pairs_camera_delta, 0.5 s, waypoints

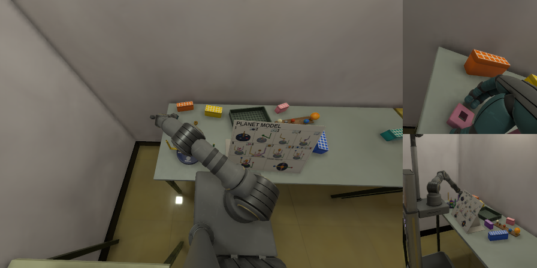R -196 -80 899, -22 38 90, 54 -72 44, 43, tips 12 12 104, 18 67 105, 4 67 105. Base. Camera 752, 0 -52 -86

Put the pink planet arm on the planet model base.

position x=-1 y=+3 z=+4 rotation rx=+0.0 ry=-0.1 rz=+0.0 grip=-7 thumb thumb_x=+0 thumb_y=+6 thumb_z=+0 index index_x=+0 index_y=-5 index_z=+0 middle middle_x=+0 middle_y=-5 middle_z=+0 | base forward=+0 left=+0 turn_left=+0.0
